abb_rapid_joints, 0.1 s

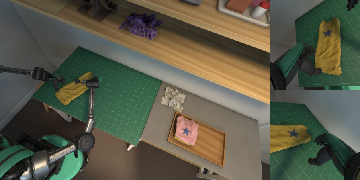R joints 66 35 -43 77 58 -69 4, 660 -184 105, 0 6 -100, 92 40 2, 66, tips 15 6 124, 21 87 125, 4 87 125, -13 88 122, -27 90 109. L joints 101 28 -94 96 71 -83 88, 524 26 109, -24 -13 -96, -92 -27 27, 65, tips 15 -6 124, 21 -87 126, 4 -87 125, -12 -88 122, -28 -89 109. Torso joints 229. Base. Camera 258 -581 1007, 48 10 -87, 41 -91 12
T_ROB_R: MoveAbsJ [66.2,34.7,-43.3,77.3,58.1,-69.3,3.8], vmax, fine, tool0;
T_ROB_R: g_MoveTo 66.2;
T_ROB_R: Set_thumb [15.3,6.2,124.2];
T_ROB_R: Set_index [21.0,87.3,125.3];
T_ROB_R: Set_middle [3.7,87.5,125.3];
T_ROB_R: Set_ring [-12.6,87.9,121.9];
T_ROB_R: Set_little [-27.4,89.6,109.1];
T_ROB_L: MoveAbsJ [101.2,27.8,-93.9,96.4,71.2,-82.8,88.2], vmax, fine, tool0;
T_ROB_L: g_MoveTo 65.4;
T_ROB_L: Set_thumb [15.0,-6.4,124.4];
T_ROB_L: Set_index [20.9,-86.7,125.7];
T_ROB_L: Set_middle [3.6,-86.8,125.1];
T_ROB_L: Set_ring [-12.4,-87.8,121.7];
T_ROB_L: Set_little [-27.5,-89.1,109.3];
Set_torso [229.0];
Set_base [0.0,0.0,0.0];

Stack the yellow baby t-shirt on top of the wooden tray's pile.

T_ROB_R: MoveAbsJ [66.2,34.7,-43.2,77.0,58.2,-69.3,3.5], vmax, fine, tool0;
T_ROB_R: g_MoveTo 66.3;
T_ROB_R: Set_thumb [15.4,6.6,124.2];
T_ROB_R: Set_index [21.0,86.8,125.3];
T_ROB_R: Set_middle [3.8,87.0,125.3];
T_ROB_R: Set_ring [-12.6,87.5,121.9];
T_ROB_R: Set_little [-27.4,89.4,109.4];
T_ROB_L: MoveAbsJ [101.2,27.6,-94.0,96.0,71.2,-82.8,88.1], vmax, fine, tool0;
T_ROB_L: g_MoveTo 65.8;
T_ROB_L: Set_thumb [15.0,-6.1,124.4];
T_ROB_L: Set_index [20.9,-86.6,125.7];
T_ROB_L: Set_middle [3.6,-86.7,125.2];
T_ROB_L: Set_ring [-12.3,-87.5,121.7];
T_ROB_L: Set_little [-27.8,-90.1,109.3];
Set_base [-2.5,29.3,-4.3];
